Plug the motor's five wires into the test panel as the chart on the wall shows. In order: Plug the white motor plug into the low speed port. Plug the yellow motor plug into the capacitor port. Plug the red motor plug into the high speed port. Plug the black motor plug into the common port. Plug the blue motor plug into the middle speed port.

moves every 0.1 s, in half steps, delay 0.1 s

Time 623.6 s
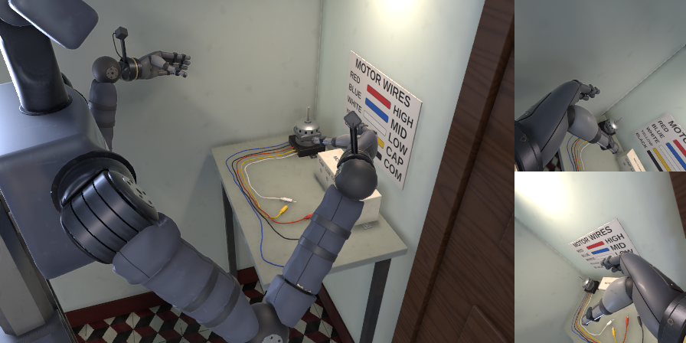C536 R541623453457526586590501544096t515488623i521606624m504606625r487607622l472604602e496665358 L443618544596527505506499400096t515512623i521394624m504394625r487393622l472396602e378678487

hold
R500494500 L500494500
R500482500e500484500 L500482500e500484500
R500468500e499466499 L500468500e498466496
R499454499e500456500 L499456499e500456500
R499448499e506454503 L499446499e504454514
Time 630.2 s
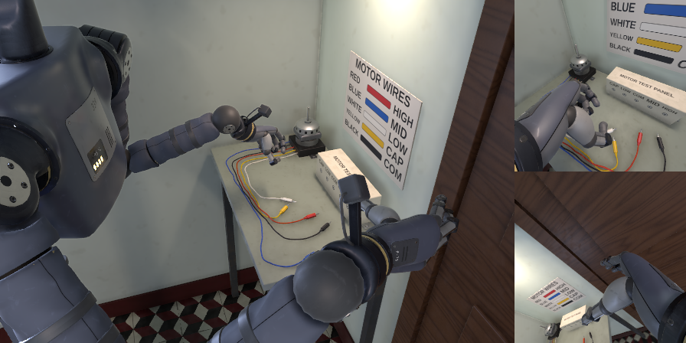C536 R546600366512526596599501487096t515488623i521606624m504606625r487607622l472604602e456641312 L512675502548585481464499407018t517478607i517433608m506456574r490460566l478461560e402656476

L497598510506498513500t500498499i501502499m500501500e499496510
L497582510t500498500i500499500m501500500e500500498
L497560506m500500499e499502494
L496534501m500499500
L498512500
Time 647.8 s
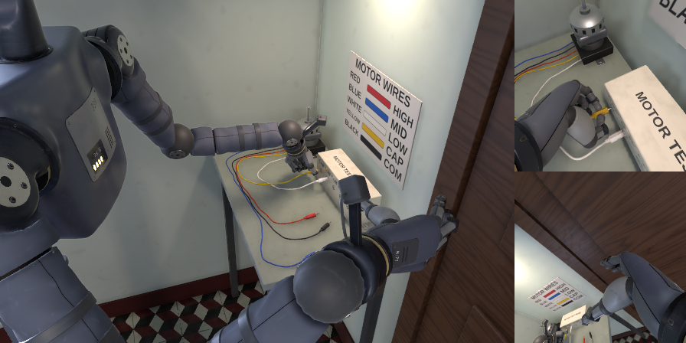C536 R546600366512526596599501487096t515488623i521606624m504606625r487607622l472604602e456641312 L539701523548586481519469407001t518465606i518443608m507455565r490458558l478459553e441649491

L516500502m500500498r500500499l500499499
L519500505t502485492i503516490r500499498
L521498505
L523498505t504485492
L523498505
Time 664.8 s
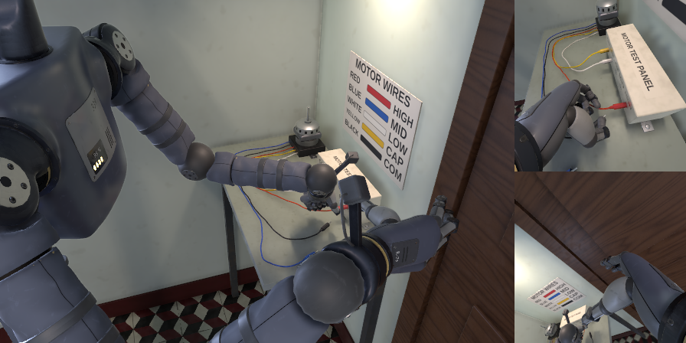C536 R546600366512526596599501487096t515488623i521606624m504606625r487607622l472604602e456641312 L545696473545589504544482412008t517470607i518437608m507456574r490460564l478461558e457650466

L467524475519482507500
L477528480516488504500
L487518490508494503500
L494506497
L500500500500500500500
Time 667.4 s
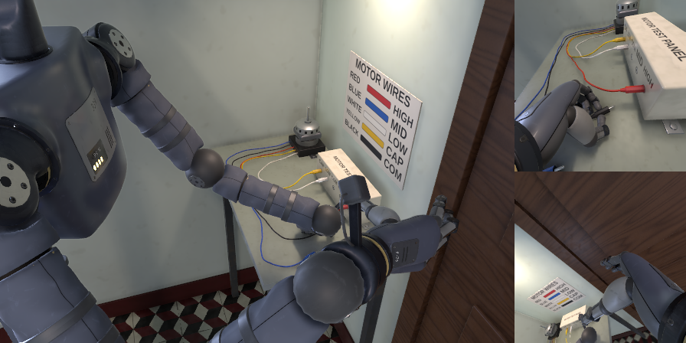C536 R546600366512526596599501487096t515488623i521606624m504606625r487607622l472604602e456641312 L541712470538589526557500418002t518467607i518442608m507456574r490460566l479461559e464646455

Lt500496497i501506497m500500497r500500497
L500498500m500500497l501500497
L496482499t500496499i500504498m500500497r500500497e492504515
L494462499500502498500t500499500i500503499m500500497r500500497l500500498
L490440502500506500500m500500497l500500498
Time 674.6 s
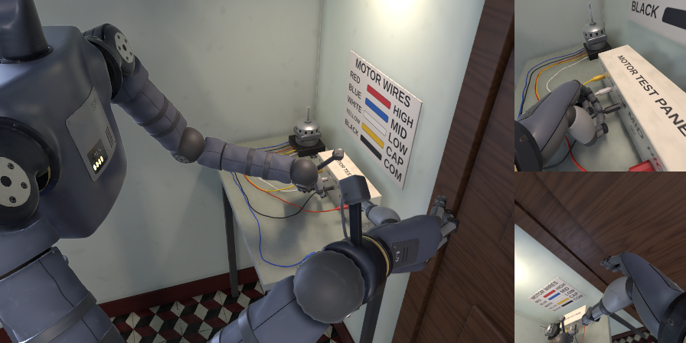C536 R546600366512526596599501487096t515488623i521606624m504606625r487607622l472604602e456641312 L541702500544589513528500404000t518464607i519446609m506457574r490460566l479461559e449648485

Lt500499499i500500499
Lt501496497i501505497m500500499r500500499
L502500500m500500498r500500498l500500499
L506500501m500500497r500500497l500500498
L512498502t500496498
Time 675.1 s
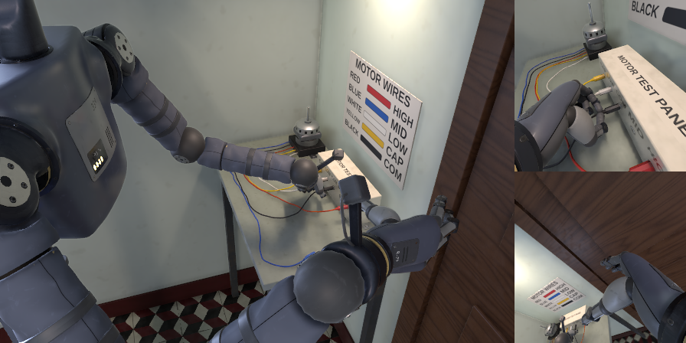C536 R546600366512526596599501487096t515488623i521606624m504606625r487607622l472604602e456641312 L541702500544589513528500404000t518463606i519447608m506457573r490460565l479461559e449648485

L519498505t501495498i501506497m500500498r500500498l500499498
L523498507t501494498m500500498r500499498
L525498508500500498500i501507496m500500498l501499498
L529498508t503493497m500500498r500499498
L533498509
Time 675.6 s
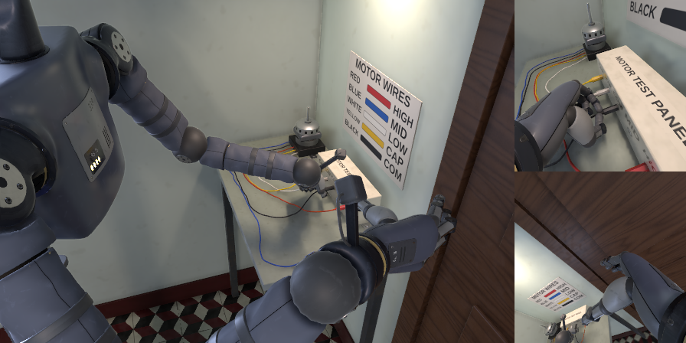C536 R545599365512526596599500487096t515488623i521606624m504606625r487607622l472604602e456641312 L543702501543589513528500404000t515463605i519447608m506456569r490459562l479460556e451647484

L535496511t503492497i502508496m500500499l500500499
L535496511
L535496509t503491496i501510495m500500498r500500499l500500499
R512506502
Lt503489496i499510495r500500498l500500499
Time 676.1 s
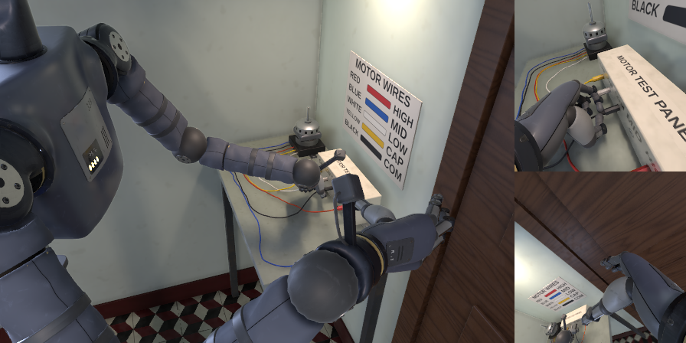C536 R545599366512526596599500487096t515488623i521606624m504606625r487607622l472604602e456641312 L542702501543589514529501404000t515464604i522448607m506456567r490459560l479460554e452647483

hold
L532492503t505488496i500509495m500499499r500499498l500499499
L516496500i502510495m500499498l500499499
R511504506 L502500500t506489495i502511494m500499498r500499498l500499498
L494502499m500500498
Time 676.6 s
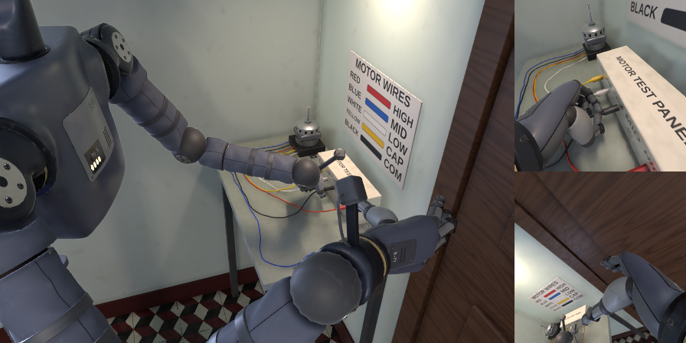C536 R546599365512526596599501487096t515488623i521606624m504606625r487607622l472604602e456641311 L543702501545589513528500404000t513461604i519449607m506455565r490458558l478459553e451648484

R502500500 L490502499m500500498
L492500499r499499499
R498500500 Lt504493498i501507496l500500499
L496500499t503492497i501508495
Lt504491496
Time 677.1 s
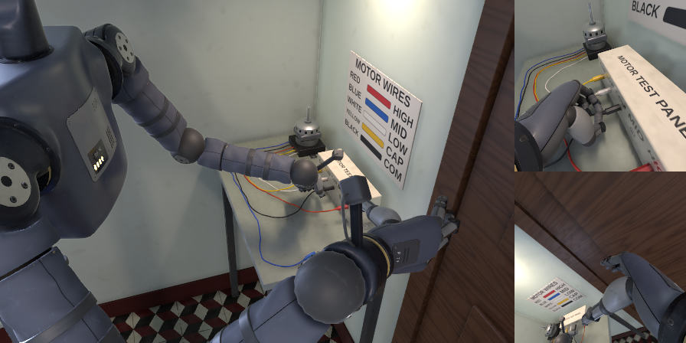C536 R547600366512526596599501487096t515488623i521606624m504606625r487607622l472604602e456641312 L542702501545589513528500404000t515460605i520450607m507455563r490457556l478458551e449648485

Lt503493496i501507495m500500501l500500501
Lt503499499i500500498m500501505r500500502l501500503
R498498498 L496500497t502507501i499490500m500499507r500501505l501502506
Lt502509502i498487500m500501509r501502505l501502507
L498500500t501509502i497487501m500501507r500501504
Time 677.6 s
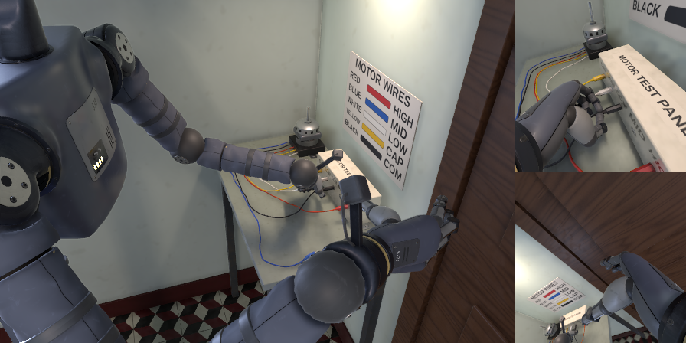C536 R547600366512526596599501487096t515488623i521606624m504606625r487607622l472604602e456641312 L541702501544589513528500404000t517464606i520445607m507455569r490457560l478460555e449648485

Lt501506501i499494501l501501503
Lt500502500r500500502
Lt500499499r500500502
L497490495
L494476489r500500502
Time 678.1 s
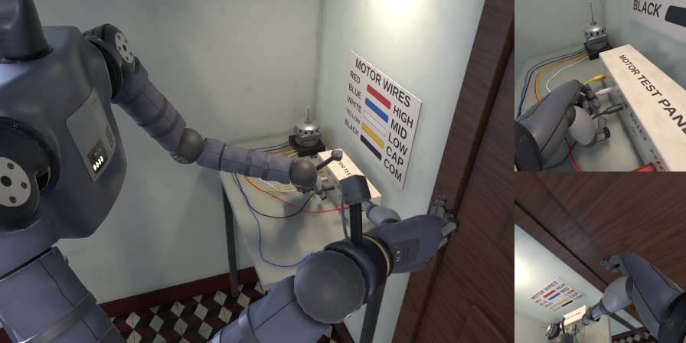C536 R547600366512526596599501487096t515488623i521606624m504606625r487607622l472604602e456641312 L541702500544589513528500404008t518470607i518436608m507457574r490458564l479461559e448648485

L484474469500498500500r500501501
L477482438500496500500r500501501e492510483
L474492413500492502500r500501501e499514464
L472502403500488502500e504516444
L472506399500484502500e506516432
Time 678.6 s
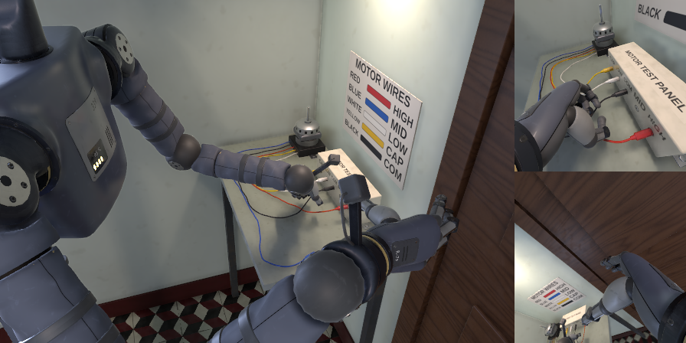C536 R546600366512526596599501487096t515488623i521606624m504606625r487607622l472604602e456641312 L535698485543589515532500405008t518469606i518436608m507457574r490459566l479461559e447651481

L472508399500482502500e511512427
L472508399500480502500e511508425
L472508401500480500500e511504423
L472510401500482502500e509500423
L474508403498482502500e511496427
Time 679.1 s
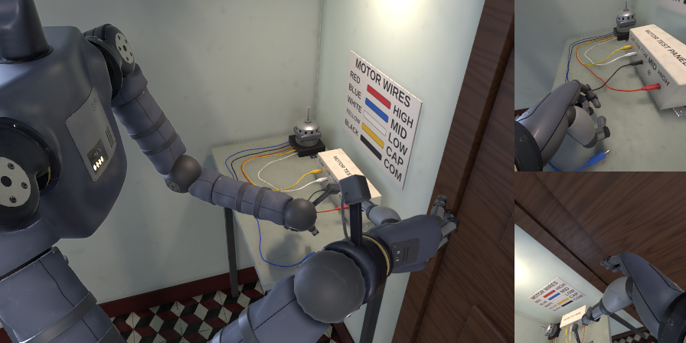C536 R547600366512526596599501487096t515488623i521606624m504606625r487607622l472604602e456641312 L527700458539589522548500412008t518469606i518436608m507457574r490460566l479461559e449654461

L476506416498486502500e516492448
L481506435500490502500e519490468
L488504460e513492482
L494502483500498500500e505496493
hold
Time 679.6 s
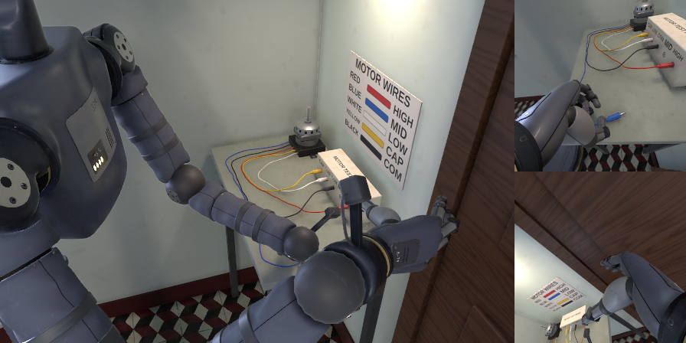C536 R547600366512526596599501487096t515488623i521606624m504606625r487607622l472604602e456641312 L522701440536590525557501418008t518469606i518436608m507457574r490460566l479461559e453652448

L500500500
hold
L506506503t499503500i499498499
L513516510498500500500e516494513
L520526515e524490516
L524536518t500501500i500499500e525488510
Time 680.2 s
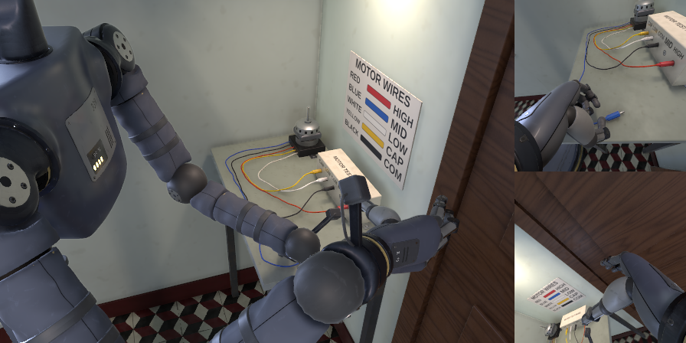C536 R546600366512526596599501487096t515488623i521606624m504606625r487607622l472604602e456641312 L524703441536590525557500418010t517471606i518435607m507457574r490460566l479461559e454651448

L518540513e522488501
L509532505e514492502
L502518500e508496503
L500506500e501498504
Le500498500
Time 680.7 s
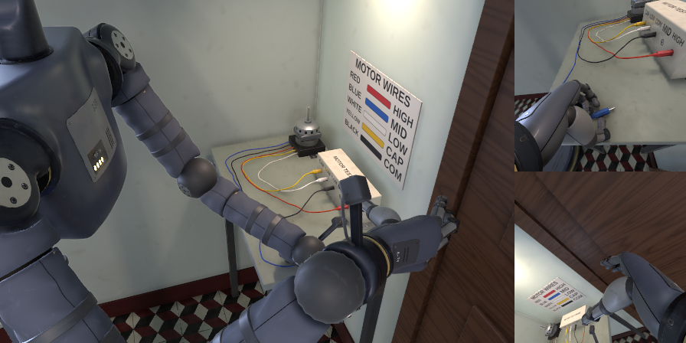C536 R547600366512526596599501487096t515488623i521606624m504606625r487607622l472604602e456641312 L527711443536590525557500418012t517472606i518434607m507457574r490460566l479461559e460649449

hold
hold
Lt500495500i500504500
hold
Li500504500
Li500504500
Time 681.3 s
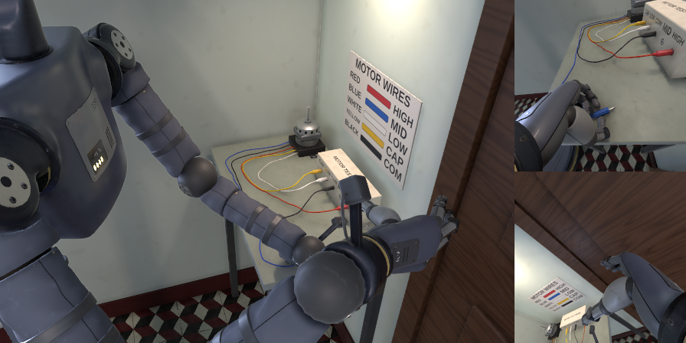C536 R547600366512526596599501487096t515488623i521606624m504606625r487607622l472604602e456641312 L528712443536590525557500418007t517469606i518437607m507457574r490460566l479461559e460648449

Li500504500
Lt500499500i500504500
Lt500497500i500505500
hold
Lt501500500i500501500
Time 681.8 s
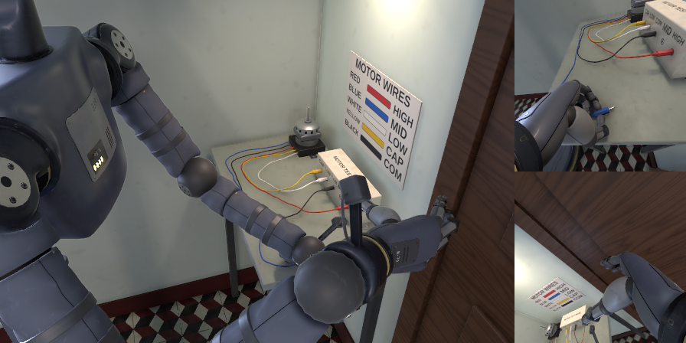C536 R547600366512526596599501487096t515488623i521606624m504606625r487607622l472604602e456641312 L527712443536590525557500418002t517467606i518442608m507457574r490460566l479461559e460648449

Lt501498498i501502498m500500499r500500499l500499499
Lt501495497i501504497m500500497r500500497l500500497
Li501505497l501500497
L501490504t501494498i501506498m500500497r500500497l501500497
L503474508t500494498m500500497r500500497l501499497
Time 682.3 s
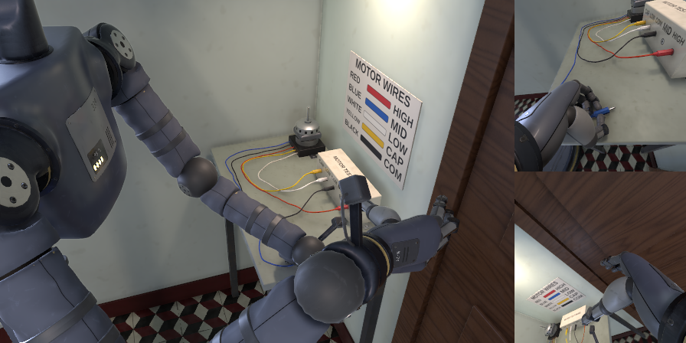C536 R547600366512526596599501487096t515488623i521606624m504606625r487607622l472604602e456641312 L527712443536590525557500418001t518465605i519443607m507457572r490460563l479461557e460648449

L503458523498504500500m500500497
L506444541498508498500i501506497m500500497r500500497l500500498
L511450562496512497500t501493497m500500497r500499497l500500498
L514470581496516497500
L517486591494520497500m500500497r500499498l500499498
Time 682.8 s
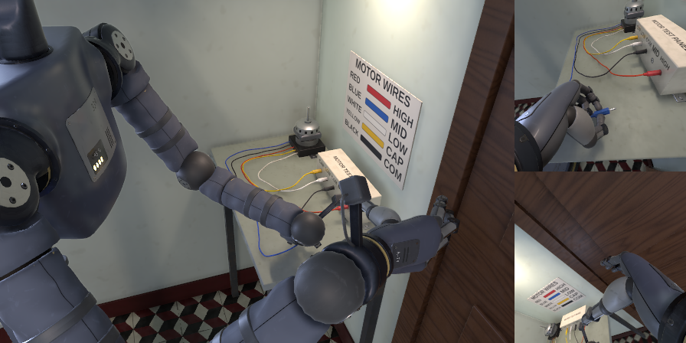C536 R547600366512526596599501487096t515488623i521606624m504606625r487607622l472604602e456641312 L529700452538590521552497415000t517465606i519444608m507457567r490460559l479460553e457650461

L517492591494522497500e469502574
L519492592494520497500m500499498r500499498l500499499
L519494592494520497500
L524500584497518495500
L536514572496514497500m500499499r499499499l500499500
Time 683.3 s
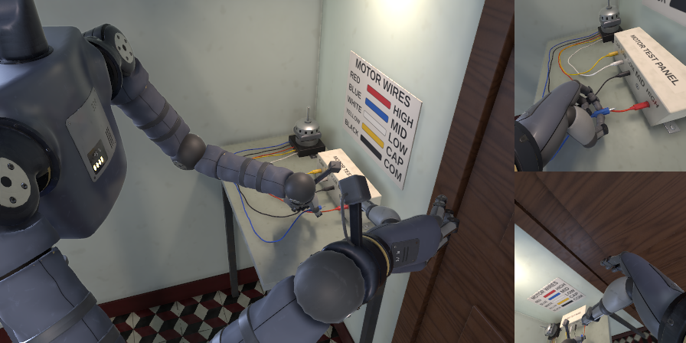C536 R547600366512526596599501487096t515488623i521606624m504606625r487607622l472604602e456641312 L534698477543590508535491407000t517465606i519444608m507456564r490458556l478459551e450649481

L541520551
L539518526
L527512508500502500500
L512504502
L500500500500500498500
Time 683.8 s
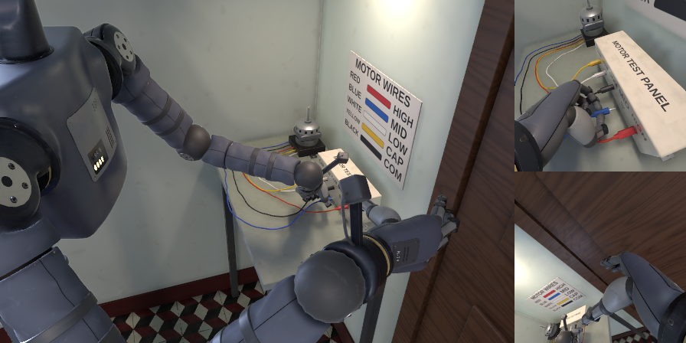C536 R547600366512526596599501487096t515488623i521606624m504606625r487607622l472604602e456641312 L543702488545589503528489405001t517465606i519444608m507455563r490457556l478458551e453646485

hold
hold
L506498501499494504500
L510496501499490508500
L512496502497492506500
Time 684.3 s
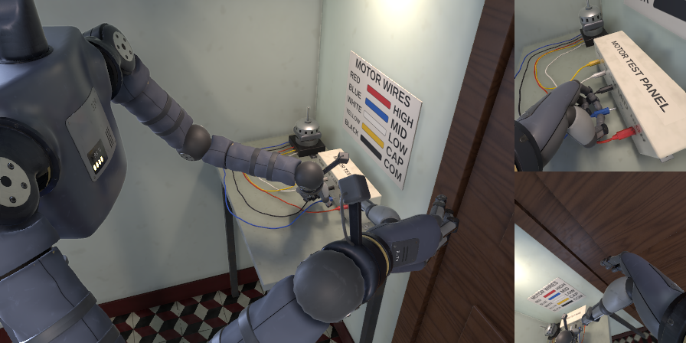C536 R546599366512526596599501487096t515488623i521606624m504606625r487607622l472604602e456641312 L544702489544590504530489405001t517465606i519444608m507455563r490457556l478458551e454646484

L510500501
L508500503
L508498503
L510498503
L510500503
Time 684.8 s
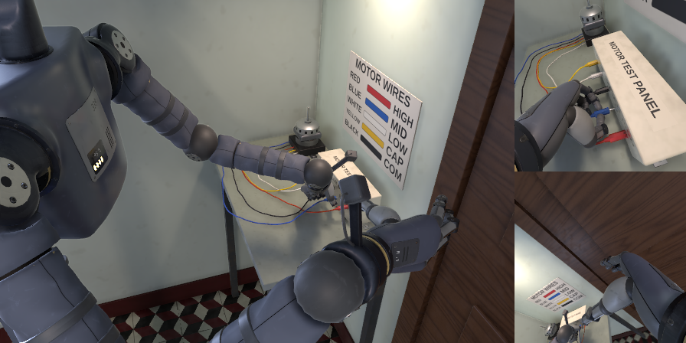C536 R546600366512526596599501487096t515488623i521606624m504606625r487607622l472604602e456641312 L547701489542591504533489406001t517465606i519444608m507455563r490457556l478458551e458645482

L506500501
hold
hold
L508500503t502492497i501508496
L512500504t503487494i502512493m500500501r500500501
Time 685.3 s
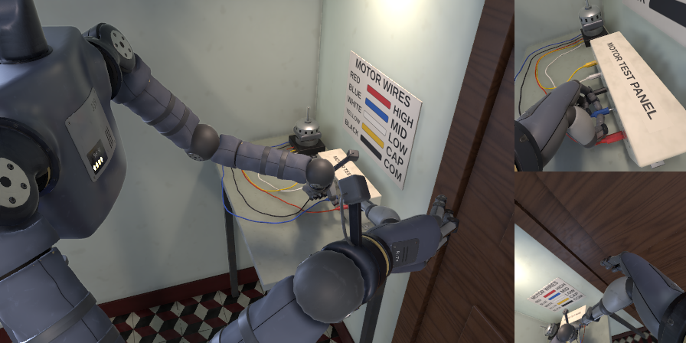C536 R546599366512526596599501487096t515488623i521606624m504606625r487607622l472604602e456641312 L548701489542591504533489406001t517465606i519443608m507455563r490457556l478458551e459644482

L516500504t503484491i503515490
L519498505m499500500
L521498507m500500499r500499499
L521500507e520486499
L523500507
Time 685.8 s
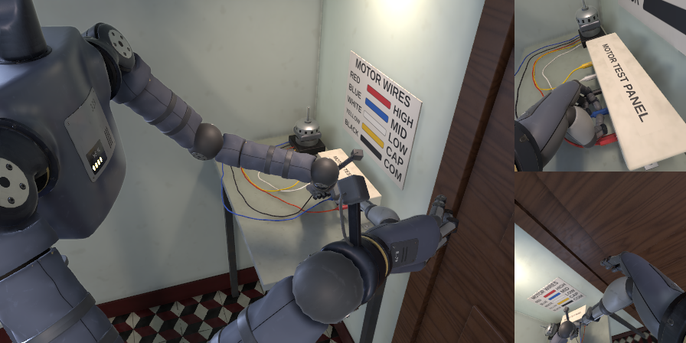C536 R546599366512526596599501487096t515488623i521606624m504606625r487607622l472604602e456641312 L551702490541591504533489406000t516464605i519443608m506455563r490457557l478458551e462643480

L527500510
L523500507
L519500507
R504502503
hold
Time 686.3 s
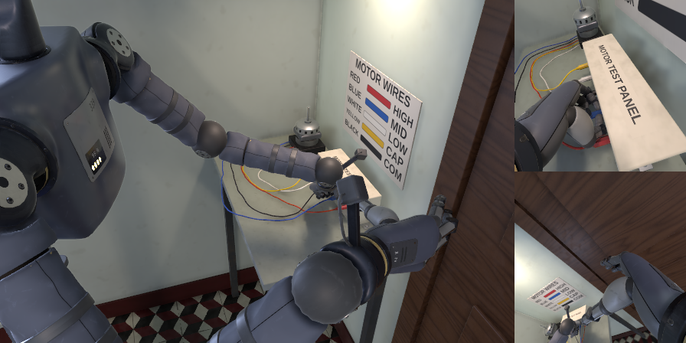C536 R546599365512526596599501487096t515488623i521606624m504606625r487607622l472604602e456641312 L553702491541591504533489406000t515464605i519443608m507455563r490457556l478458551e465641480

hold
L508500503
L500500500t504486493i503514492
L496500499t504487494i503513493
L492500497t504488494
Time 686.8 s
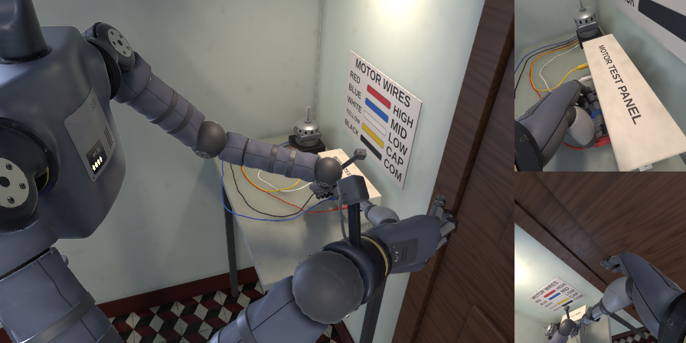C536 R546600366512526596599501487096t515488623i521606624m504606625r487607622l472604602e456641312 L553702491542591504533489406000t515464605i519443608m507455563r490457556l478458551e464642480

L492502497i503512493
Lt502492496i502509495
Lt502491495i502509494
Lt502490495i502510494
Lt501492496i501508495
Lt500497499i500503499
Lt500501500i500499500
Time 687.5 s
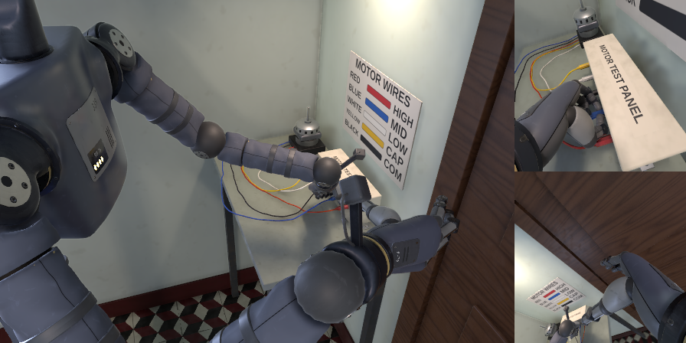C536 R547600366512526596599501487096t515488623i521606624m504606625r487607622l472604602e456641312 L552701491542591504533489406000t517465606i518444608m507455563r490457556l478458551e463642481

Lt500502500i500498500
Lt500503500i500497500
Lt500504500i500496500
Lt500505501i499493500m500501505r500502503l501502503
Li499493499m500501506r500501503l500501503
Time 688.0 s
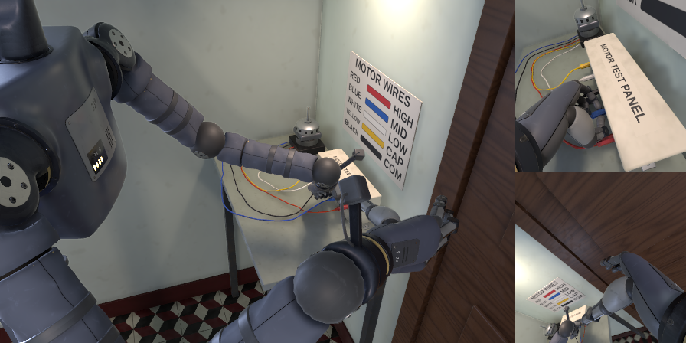C536 R546600366512526596599501487096t515488623i521606624m504606625r487607622l472604602e456641312 L552702490542591504533489406005t517468606i518441608m507455563r490457556l478458551e463642481

Lt501504501m500500506r500502506l501502505
Li499495500m500500506r500501503l500501503
L500500502i499495501m500500505r500500502
L496488501t500503501m500501504r500500502l500500502
L492474501i499497502m500500502
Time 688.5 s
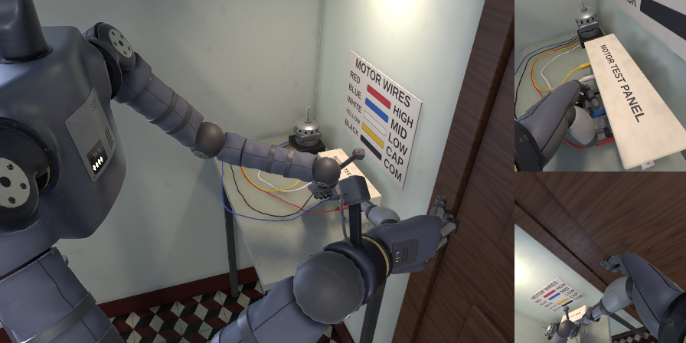C536 R546600366512526596599501487096t515488623i521606624m504606625r487607622l472604602e456641312 L552701490542591504533489406010t518471607i518435607m507456573r490459562l478461556e463642481

L484460498t500499500r500500502
L479454493t500497499i500503500r500500502l501500502
L484470496
hold
L500500500r500501501
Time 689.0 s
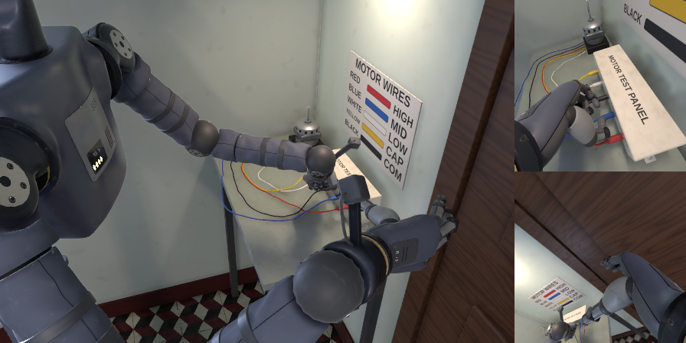C536 R546599366512526596599501487096t515488623i521606624m504606625r487607622l472604602e456641312 L548692489542591504533489406009t518470606i518435608m507456574r490459565l479461559e459643484

Li500501500
L496498499t499506501i499495500
L481490495t498514502i498487500
L463480489t498516504i498485502
L446472484t498511502e460510524
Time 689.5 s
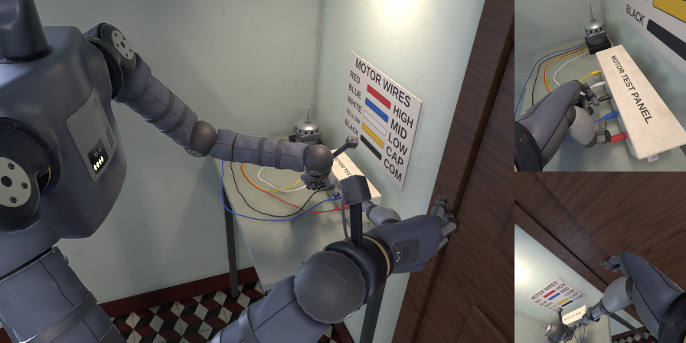C536 R547600366512526596599501487096t515488623i521606624m504606625r487607622l472604602e456641312 L545691489542591504533489406021t517478608i516427608m507456574r490460566l479461559e458644485

L434466480t499506501i499495502e453510528
L432466480e454510524
L436468480t500501500e459510518
L450474484e470506514
L467482489
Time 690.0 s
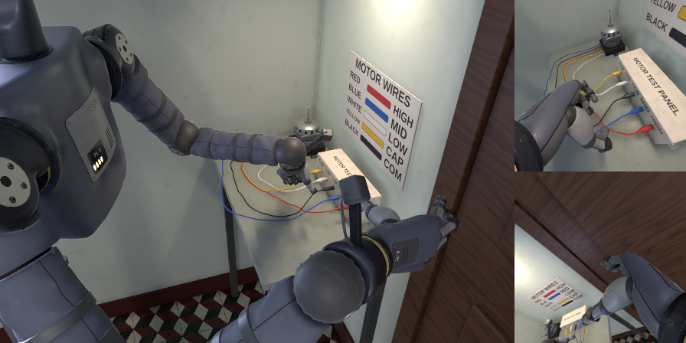C536 R546600366512526596599501487096t515488623i521606624m504606625r487607622l472604602e456641312 L528682483542591504533489406033t515487609i515420610m507456574r490460566l479461559e446647491

L484492496
L496498499
hold
hold
hold
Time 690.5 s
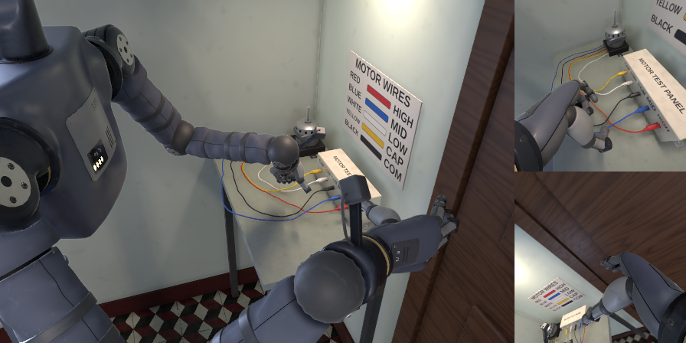C536 R547600366512526596599501487096t515488623i521606624m504606625r487607622l472604602e456641312 L525680482542591504533489406033t515487609i515420610m507456574r490460566l479461559e443647492

hold
hold
hold
hold
hold
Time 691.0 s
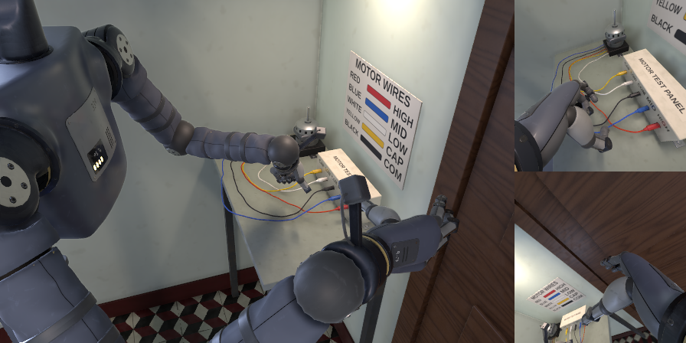C536 R546600366512526596599501487096t515488623i521606624m504606625r487607622l472604602e456641312 L525680482542591504533489406033t515487609i515420610m507456574r490460566l479461559e443647492

done
